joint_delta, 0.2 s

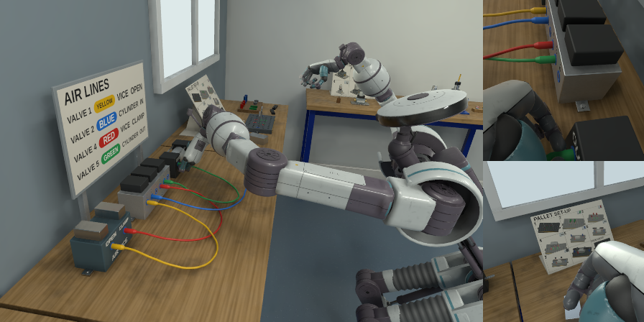R joints 150 95 -63 119 -83 84 -109, 554 -473 332, 32 52 -79, 86 -52 1, 8, tips 24 38 133, 26 78 135, 9 55 93. L joints 135 11 -90 66 -114 97 -10, 992 -23 48, 58 -25 -77, 17 -89 42, 0, tips 21 -45 132, 27 -72 136, 9 -56 78. Torso joints 229. Base. Camera 424 1130 657, 24 -88 -41, -96 -28 5

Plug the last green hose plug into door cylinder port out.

Rt500500500i500500500m499500500 L500501500503500501502500t500501500i501499500m500500500
